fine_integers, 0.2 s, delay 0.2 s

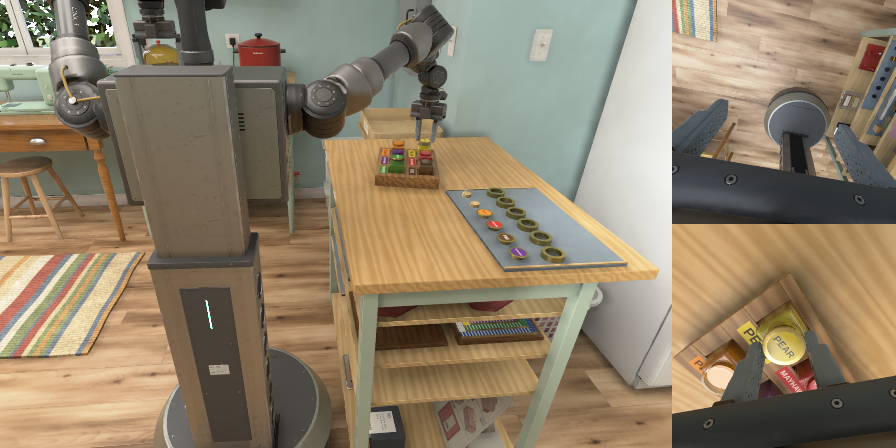R 510 -627 937, 0 0 -100, -54 -84 0, 43. L 536 235 1181, 0 0 -100, 0 -100 0, 110. Base. Camera -893 -234 1390, 87 -5 -49, -6 -100 1
51005,-62706,93693,30152,-8787,-9,4273,53550,23548,118122,-31415,3,9,11000,0,0,0

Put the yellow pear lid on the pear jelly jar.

51038,-62752,93450,30147,-8789,9,4077,53552,23555,118118,-31418,3,7,11000,-3,3,-5
